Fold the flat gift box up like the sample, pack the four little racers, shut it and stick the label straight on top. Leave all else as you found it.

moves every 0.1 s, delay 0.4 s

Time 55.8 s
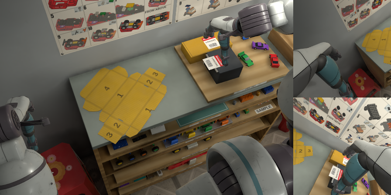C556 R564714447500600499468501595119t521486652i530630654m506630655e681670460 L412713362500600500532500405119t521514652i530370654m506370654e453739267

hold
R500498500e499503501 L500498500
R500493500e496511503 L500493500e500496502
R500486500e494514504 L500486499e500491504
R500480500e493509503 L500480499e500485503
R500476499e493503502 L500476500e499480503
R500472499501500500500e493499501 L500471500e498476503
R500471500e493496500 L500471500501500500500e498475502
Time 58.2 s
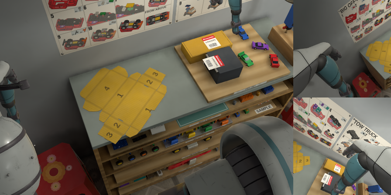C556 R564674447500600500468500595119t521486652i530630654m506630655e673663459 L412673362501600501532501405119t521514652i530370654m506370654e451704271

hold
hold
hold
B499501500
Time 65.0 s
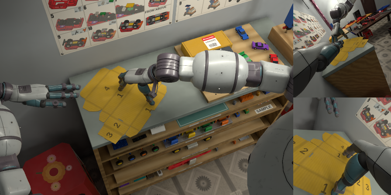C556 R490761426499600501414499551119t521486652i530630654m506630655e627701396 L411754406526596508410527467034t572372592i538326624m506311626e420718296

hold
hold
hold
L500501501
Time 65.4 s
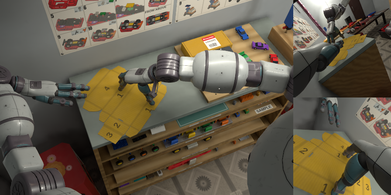C556 R490761426499600501414498551119t521486652i530630654m506630655e627701396 L415761413527596506406528479034t572372592i538326624m506311626e426714313

R500501501 L500501501
hold
hold
hold
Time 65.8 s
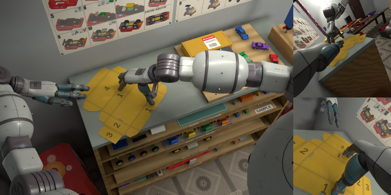C556 R490761426499600501414498551119t521486652i530630654m506630655e627701396 L414761413527596506406527479034t572372592i538326624m506311626e426714312

R500503500
R499511499
R499515498500501500500
R499512498
R500509499
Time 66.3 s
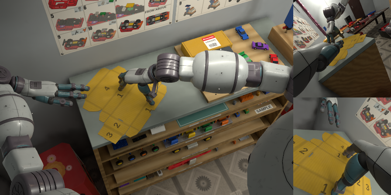C556 R490762426499600501414498551119t521486652i530630654m506630655e627701396 L414761413527596506406527479034t572372592i538326624m506311626e426714313

R500507500
R501506497499502499500
R503505492499506499500t502501500
R505505488499510500500
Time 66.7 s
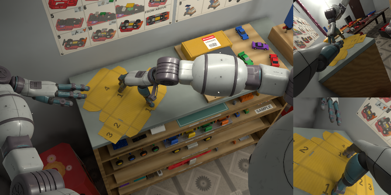C556 R490764426498600502415497552119t520486652i530630654m506630654e627703395 L415761413527596506406527479034t572372592i538326624m506311626e426714313

R506505486499512500500t505500500
R507505486499512500500m500497501
R506505486499512500500m500496502
R506505486500512499500t504500501
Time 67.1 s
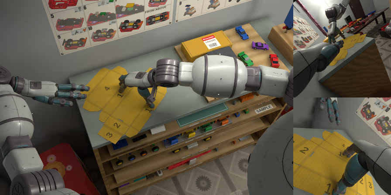C556 R490764424498600502417498556119t519487652i530630654m506633654e627704394 L414762413527596506406527479034t572372592i538326624m506311626e426714313

R506505486500512499500m500495502
R506505486499512499500t504500500m499495501
R506505486499512500500m499495501
R506505486499512500500
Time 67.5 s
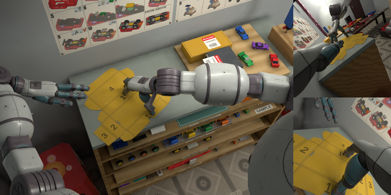C556 R493764418498600502429497571119t521487652i530630654m506633654e628709392 L415761413527596506406527479034t572372592i538326624m506311626e426714313

R506505486499512499500
R506505486499512499500t501501500m499495500
R506505486499512499500m499494500
R506504487499512499500t500502500
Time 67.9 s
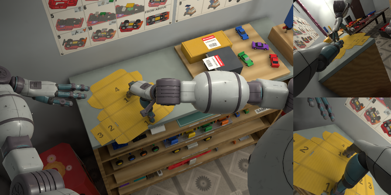C556 R496764412498600502442497581119t523486651i530630654m506632655e628714390 L415761413527596506406527479034t572372592i538326624m506311626e426714313

R506504486499512499500t501503501
R506504488499510499500t501505501m500496501
R503504493499506499500
hold
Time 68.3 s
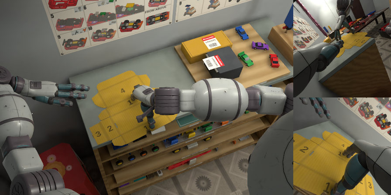C556 R497764408498600502454497589119t523486651i530630654m506630654e627717388 L414761413527596506406527479034t572372592i538326624m506311626e426714313

Rt501502500
hold
Rt500501500
hold
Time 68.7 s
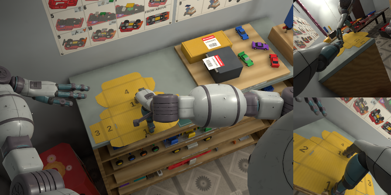C556 R499764404499600502464497593119t522490652i530630654m506630654e625720386 L415761413527596506406527479034t572372592i538326624m506311626e426714313

hold
hold
Rm500496502
hold
hold
R501505500t500501500
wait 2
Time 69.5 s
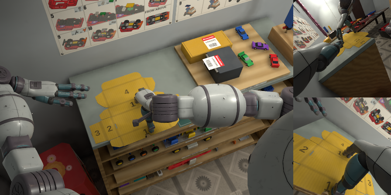C556 R499764404499600503464497593119t522490652i530630654m506630655e624720386 L415761413527596506406527479034t572372592i538326624m506311626e426714313

hold
Rm500497500
Rt499502501
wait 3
Rt499501500
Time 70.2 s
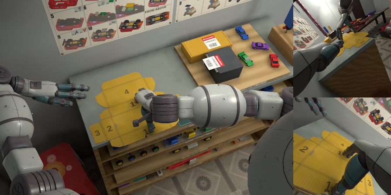C556 R499764404499600503464497593119t522490651i530630654m506630654e624720386 L415761413527596506406527479034t572372592i538326624m506311626e426714313

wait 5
R501501498505499502500 L499508500
R501497496511497504500 L499516500500499500500
R500494495514496506500m500499501e512502498 L500520500
R500493495515497506500e512502497 L499519500
R502495495515498506500m500502500e511505495 L499519500
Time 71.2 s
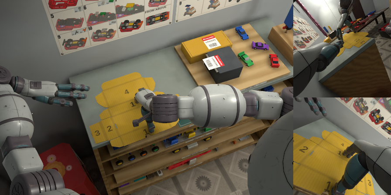C556 R499764404499600503464497593119t522490652i530630654m506630654e624720386 L415761413527596506406527479034t572372592i538326624m506311626e426714313

R502496495515499507500m500503499e510507493 L499519500500499500500
R502498495516500507500e509509493 L500520500
R502497496515500506500 L501517501
R502499497510500504500 L510511505
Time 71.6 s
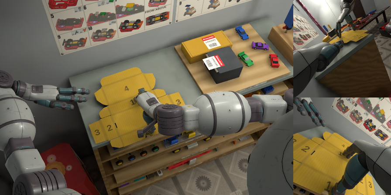C556 R499762403491597523461475589118t522490652i530630654m506628656e629722385 L414769413527596507406528478034t572372592i538326624m506311626e428716314

L519505509
L525502512
L525501513
Rt501502500 L525501512
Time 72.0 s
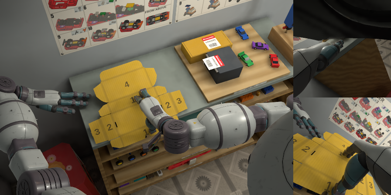C556 R499760401483590540463457582119t521490652i530630654m506630655e632724383 L414776413527596507407528477034t572372592i538326624m506311626e429717315

L524501511
Rm500499500 L525501511
R500501502 L523501512
L515501507
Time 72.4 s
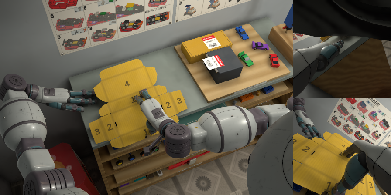C556 R499760401481589543464453581119t521490652i530630654m506631654e632725382 L423777418527596507407527477034t572372592i538326624m506311626e433720316

L505500503
hold
hold
hold
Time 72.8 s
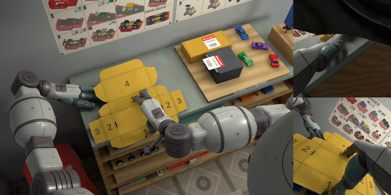C556 R499760401481589542464454581119t522490651i530630654m506630654e632725382 L434778423526596507407527477034t572372592i538326624m506311626e437724317

hold
hold
hold
R499499500
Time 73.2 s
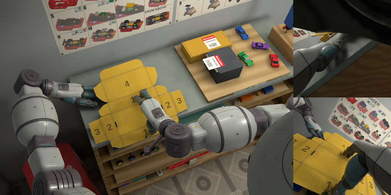C556 R499760401481589542464454581119t522489651i530630654m506630654e632725382 L434778423527596507407528477034t572372592i538326624m506311626e437724317

R495491495502499501500
R489484487503497501500t501502501
R486487474504495502500t500499501e488502501
R485498465505493503500t500496501e489507496
R486516468508493504500t499496500e494515490
R488531477510494506500e499519485
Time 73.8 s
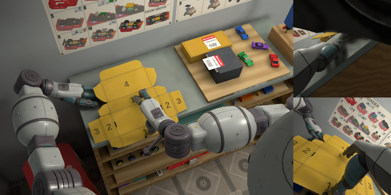C556 R497756399480588544463452579118t522491651i530630654m506630654e631725382 L435778423527596507407528477034t572372592i538326624m506311626e437724317

R490542482511494507500t500499500e501521483
R491542485511494507500t500499500e501520483
R494536488508496505500e500517486
R496527493505498503500e499511489
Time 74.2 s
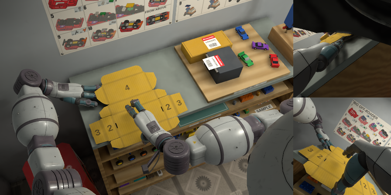C556 R492759387472583549459443572119t522487652i530630654m506630654e628728381 L434777423527596507407528477034t572372592i538326624m506311626e437724317

R499520497e499507493
R501516498 L501499499
R501512498m500499500 L503495492i500496495e493505487
Rm500497501 L505488484i500496494
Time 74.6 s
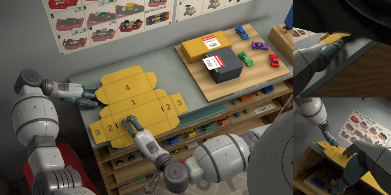C556 R488775382462572558460431560119t522486652i530630654m506630654e628737373 L434778423527596507407528477034t572372592i538326624m506311626e437724317

Ri500496501m500495501 L507488477i500496494
Ri500495502 L509490476i501496494
Rm501493502 L509492477i501496493
Ri500494502 L510495477i502495492
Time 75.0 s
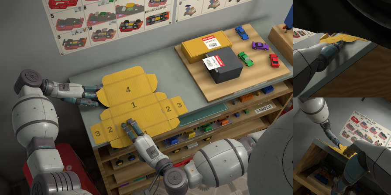C556 R488779381461571559461429559119t522486652i530633652m505634653e628739371 L436775420526596507407527477034t572372592i537326623m506311626e434725312

Rm501493502 L510499476i503495492
Ri500494502m501492502 L510503476i503496491
Ri500494502 L509509477i504496491
Ri500493502 L509513480i504496491
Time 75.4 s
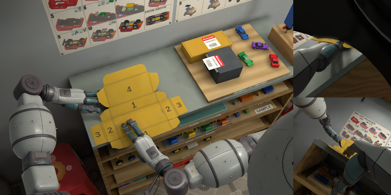C556 R488779381461571559461429559119t522486652i530632653m506633654e628739371 L440772410526596507407527476034t572372592i535325623m506311626e431731300

Rm501492501 L508518482i504497495
L507520484
Rm501491501 L504514490i504502503
Ri500493502 L500505499i503503505
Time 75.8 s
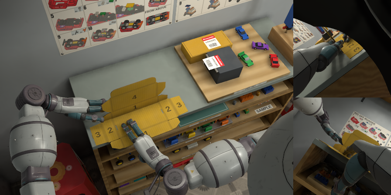C556 R488778381461570559461429559119t522486652i530631653m506632654e628739371 L443774402527596507407527476036t572372592i536321614m506311626e430734291

L491491512i503505507
L480480523i503505508
L467478525i501504506
Ri500493502m500491502 L459484518i499501503
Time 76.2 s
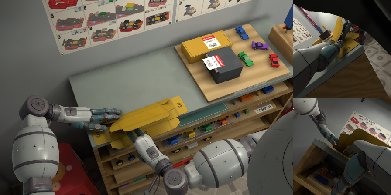C556 R488778381461570559461429559119t522486652i530630653m506631654e628739371 L446779397528596507407529476038t572372592i538317609m506311626e431738285

Ri500492502 L454488506i497501503
Ri500490503 L453487497
Ri500488503 L463477491
Ri500487503 L477466488e483484490
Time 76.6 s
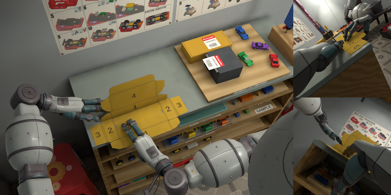C556 R488778381461570559461429559119t522486652i530630653m506631654e627739371 L436772404528596507407528477036t572372592i541322617m506311626e430733293

Ri500487503 L489456486
Ri500485504 L493456486
L497472491
Ri500484504 L499490498
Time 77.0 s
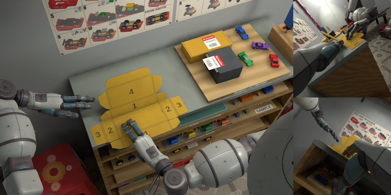C556 R488778381461570559461429558119t522486652i530629653m506630655e627739371 L419762402527596507407528477036t572372592i538322619m506311626e423723297

L500501501
hold
Rm501493500 Li500501501
Ri499485503 Lt513509504i499506507m500503503
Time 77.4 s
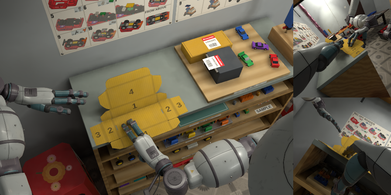C556 R488778381460570559461429558119t522486652i530628654m506630655e627739371 L417750398526596507407527477036t572372592i538322619m506311626e419720293

Lt528538524i496519518m500516514
Rm500494501 Lt518574546i494530525m499532521
Lt477603556i494539526m499540521
Rm500495501 Lt429605539i496528516m500534514
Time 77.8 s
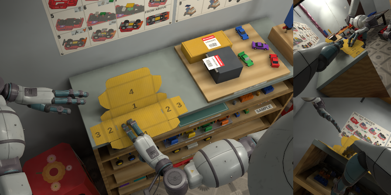C556 R488778381460570559461429558119t522486652i530627654m506629655e627739371 L417750398527596507407528477035t572373592i538323620m506311626e419720293

Lt431572515i498518508m500524508
Lt456535500m500517504
Rm501495501 Lt485514496m500510501
Lt494505499
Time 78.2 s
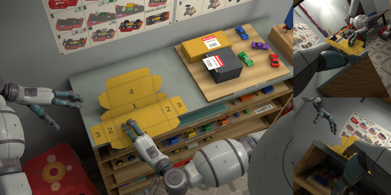C556 R488778381460570559461429558119t522486652i530627654m506629654e627739371 L417750398527596507407528477086t582459647i531359649m505348649e419720293

Rm501496501
hold
hold
R504506496 L516500494500499502500t500499500i500507501m500502500
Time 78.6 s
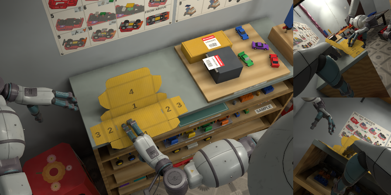C556 R488778381460570559461429558119t522486652i530627654m506629655e627739371 L417750398527596507407528477119t523513652i530370653m506370654e419720293

R507506492 L533499488500498503500t500495501i500510501m500505500
R509506488m500496501 L543498484501497504500t500492501i500512501m500509500
R509506488 L544496484501497504500t500490501i500510500m500510500
L545498486501497504500t500490500i500510500m500511500
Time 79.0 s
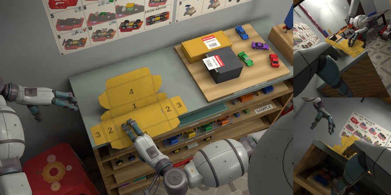C556 R488778381460570559461429558119t522486652i530628654m506630655e628739371 L419750397526596507407527477119t521513652i530372654m506370654e419721291

R502507497m500496500 L545500489501497503500t500489500i500511500m500511500
L546502493501497503500t500489500i500511500m500511500
R501506499 L547503497501497504500t500489500i500511500m500511500
Ri500484504e500497503 L547505501501497505500t500489500i500506500m500511500
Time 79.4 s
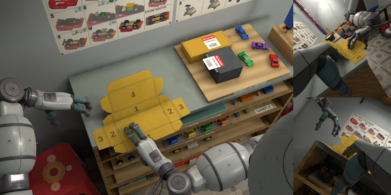C556 R491778377460570559461429558119t522486652i530628654m506630655e630740370 L435749392519598508406521473101t522504653i530385654m506380654e420726281

L546507505501497505500t500489500i500505500m500511500
R501506500 L545509509501497504500t500496500i500504500m500505500
Ri500485503 L544510512501497504500t500497500m500504500
Rm501497501 L544510514502496505500t500497500
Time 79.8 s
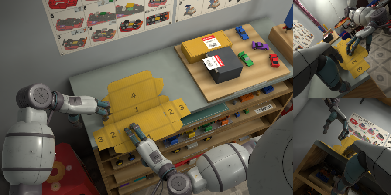C556 R491778377460570559461429558119t522486652i530628654m506630654e630740370 L456750389511599511406514469071t522489653i530400654m506396654e423732274

L543510514502496506500t500498500i500501500
L540510511501497505500t500492500i500505500m500503500
Rm500497501 L534510509501497504500t500499500i500500501m500501500
Ri500484504 L520513505i500499500
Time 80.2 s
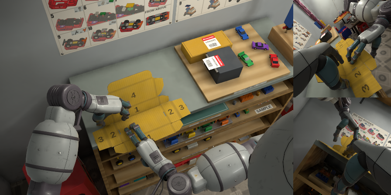C556 R491778377460570559461429558119t522486652i530628654m506630654e630739370 L472753393504599512407508465060t522483653i530403654m506402654e427736277

L507517502501499501500m500499500
Ri500485503 L499519500
L499518500
Rm500497500 L499512500
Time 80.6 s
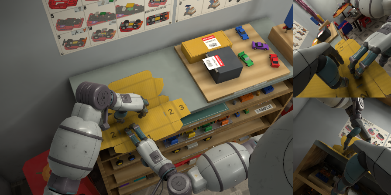C556 R491778377460570559461429558119t522486652i530628654m506630655e629740370 L488758398496599513408502460054t522479653i530405655m506405654e434741284

Ri499485503
Ri499484504
Ri499483504 Li501499501
R501505500i500484504 Lt500499500
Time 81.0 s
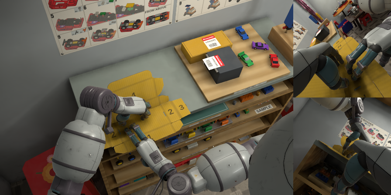C556 R491778377460570559461429558119t522486652i530627654m506630655e629739370 L488762398496599514408502460056t521481653i530404654m506404654e435742282

R501500501
R503493501499500499500i500485503 L499512501499500501500t501499501
R516486502504501502500e515495502
R532481504509503505500m500502500e526494499
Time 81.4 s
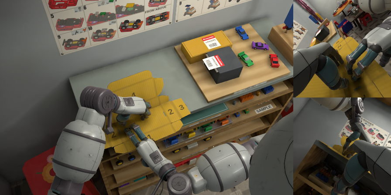C556 R491778377460570559461429559119t522486652i530628654m506630654e629739370 L488762398496599514408502460056t521481653i529404654m506404654e435742282

R541478507513504508500i500504500m500503500e533494497
R540477507514504509500i500512498e533494496 L499512500499501501500
R534478512514503508500i500514497e529492498
R528478517514503508500i500510497e524489501 Lt501499500i501498501
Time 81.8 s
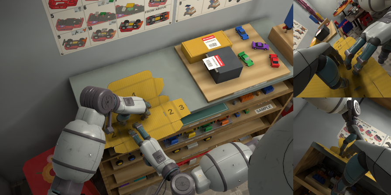C556 R497772377459565564465424555114t522486652i530613657m506628655e635738370 L488762398496599514409502459056t521480654i530404654m506404654e435742283

R522478521513502507500e519487504
R517478521512501506500e515487505 Li501498501
R509477516508500504500e509489506
R502477510e504490507 Lt500499499
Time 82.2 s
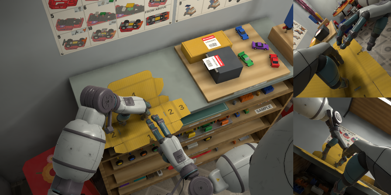C556 R512762382455546577477411540119t522486652i530627655m506630655e648735370 L488762398496599513408502460056t521480654i530404654m506404654e434742283

R496477509e500491507
R494479513t499503501e498491508 Li501497501
R492484518t499505502e496491509
R491489522t499506502e495492508
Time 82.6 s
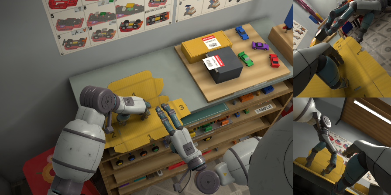C556 R516752388453534581483406529119t522483651i530628654m506630655e652730373 L488762398496599514408502460056t521480653i530404655m506404654e434742283

R489495525498500499500t499508503e494492508
R489501526497500498500t499509503e493493508
R489508524496500498500t499511504e493495506 Li501497500
R490512522497500498500t499510503e493497504 Lt500499501
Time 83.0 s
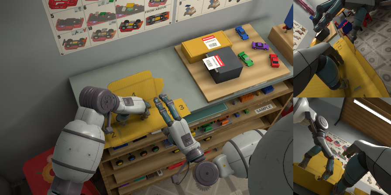C556 R513744394453535581482406530119t522481650i530628654m506630655e651726376 L488762398497599514408503460056t521481653i530404655m506404654e435742282

R493510516t500509503
R496507509
R502500497 L500512500t502498500
R507493485501501501500t502504502e505503497 Lt503498500i502498501
